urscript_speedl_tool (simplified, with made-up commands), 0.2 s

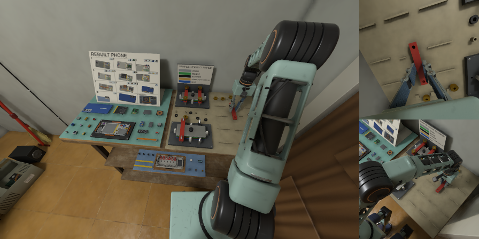R 334 541 559, 0 100 0, -99 0 10, 21. Base. Head 0 49. Camera 559, 0 75 66, 100 0 0

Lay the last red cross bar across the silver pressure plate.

speedl(in_tool([0.001, 0.002, -0.021, 0.00, 0.00, 0.00]), a=5)
rq_move(255)
set_base([0.000, 0.000, 0.00])
set_head([0.00, 0.00])
